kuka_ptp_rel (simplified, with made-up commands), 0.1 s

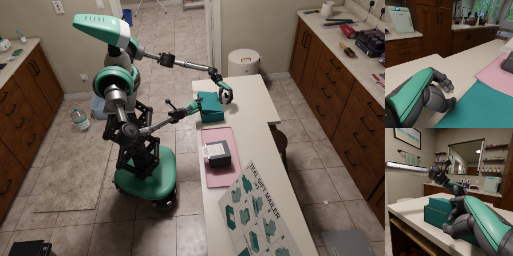R joints 31 69 -64 121 124 9 -31, 436 -89 947, 24 70 -67, 85 19 50, 36, tips 15 34 124, 27 113 121, 7 58 125, -10 40 66, -21 39 60. L joints 63 9 -58 49 88 -43 4, 629 -80 945, -21 -61 -76, -92 39 -7, 17, tips 16 -29 125, 23 -61 126, 6 -62 125, -10 -40 66, -21 -39 60. Torso joints 315. Base. Camera 420 -1416 2007, -1 73 -68, 99 -7 -8

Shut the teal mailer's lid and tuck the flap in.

R: PTP_REL {A1 1.72, A2 0.30, A3 -1.77, A4 0.05, A5 1.86, A6 0.03, A7 -0.78}
R: GRIP(33.6)
R: SET_index({index_x -3.0, index_y -0.2, index_z -0.9})
L: PTP_REL {A1 -0.05, A2 0.11, A3 0.00, A4 0.19, A5 -0.03, A6 0.01, A7 0.08}
L: GRIP(19.5)
